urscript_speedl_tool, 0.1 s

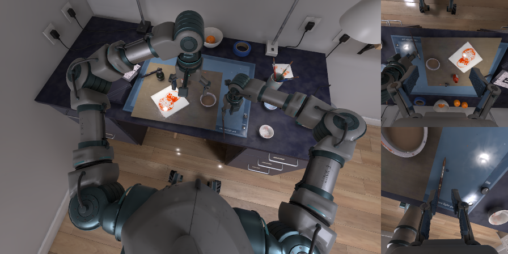R 183 722 377, 0 100 0, 98 0 21, 28. L -4 478 336, 0 100 0, -98 0 21, 96. Base. Head 12 67. Camera 1542, 0 92 38, 100 0 0

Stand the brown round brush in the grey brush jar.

speedl(in_tool([0.033, -0.016, 0.071, -0.03, 0.05, 0.61]), a=5) # right
rq_move(181) # right
speedl(in_tool([0.000, 0.000, 0.000, 0.00, 0.00, 0.00]), a=5) # left
rq_move(0) # left
set_base([0.000, 0.000, 0.00])
set_head([0.00, 0.00])
